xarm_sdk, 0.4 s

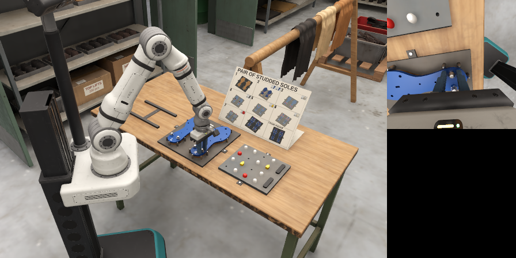R 467 95 35, 1 0 -100, -80 -60 -1, 25. Base. Camera 228 -1059 1022, 14 79 -59, 99 -17 0
arm.set_servo_cartesian([467.0, 94.6, 34.6, -179.6, -0.2, -53.5])
arm.set_gripper_position(193)
base.move(0.0, 0.0, 0.0)

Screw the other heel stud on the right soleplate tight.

arm.set_servo_cartesian([466.6, 94.6, 34.6, -179.7, -0.3, 0.4])
base.move(0.1, 0.0, 0.0)
